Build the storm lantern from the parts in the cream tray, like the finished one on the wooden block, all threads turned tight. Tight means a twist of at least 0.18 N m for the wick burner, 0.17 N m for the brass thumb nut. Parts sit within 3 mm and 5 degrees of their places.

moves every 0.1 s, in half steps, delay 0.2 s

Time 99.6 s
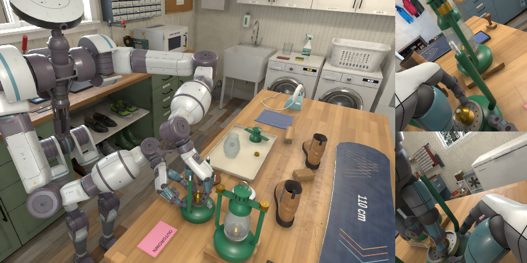C530 R497679432582548470466499406031t527522653i525595655m509554591e363693434 L508671430500600500412501547014t509465653i535416654m509445587e511589552

Lt503488498i499512498
Lt502487498i501513498
Lt498488498i502512498
Lt497488498i503512498
Lt496488497i505512497
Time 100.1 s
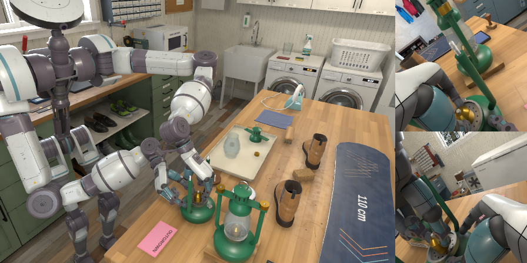C530 R497679432582548470466499406031t527522653i525595655m509554591e363693434 L508671430501600499412501547014t522465653i523417654m509445587e511589552

Lt495487497i506513497
Lt495485498i507514497
Lt495484498i506514497
Lt497483498i505515497
Lt499484498i502515497
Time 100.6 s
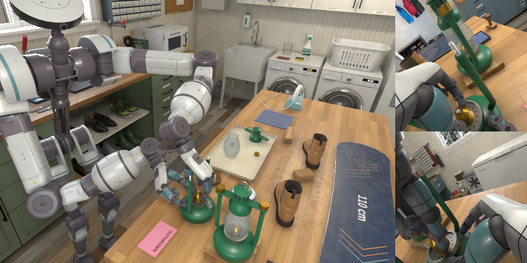C530 R497679432582548470466499406031t527522653i525595655m509554591e363693434 L508671430501600499412501547011t513464653i530419654m509445587e511589552

L505506498t502485498
Lt496498500i504501500
Lt495501500i505498499
Lt498503500i503496500
Lt504507500i496492500
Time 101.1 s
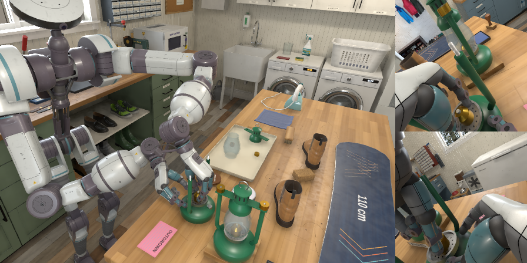C530 R497679432583548470466499406031t527522653i525595655m509554591e363693434 L508671430501600500412501547002t503458653i541426655m509445587e511589552

Lt513510500i487490500
Lt518510500i482491500
Lt516505500i485496500
Lt509498499i492503499
Lt504490498i498510498
